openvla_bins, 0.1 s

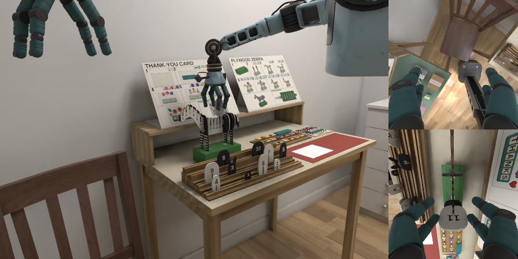R 86 -100 1098, 5 96 27, -55 -20 81, 66, tips 19 -41 131, 19 41 131, -19 35 131, -19 -35 131. L -205 -131 439, 5 96 26, 45 -25 85, 112, tips 19 66 131, 19 -66 131, -19 -66 131, -19 66 131. Base. Camera 427, -4 -96 -26

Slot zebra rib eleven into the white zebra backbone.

128 134 129 128 128 128 152 128 128 128 128 128 128 128 128 128 128 128 128 128 128 128 128 128 128 255 128 128 128 128 128 128 128 128 128 128 128 128 128 128 128
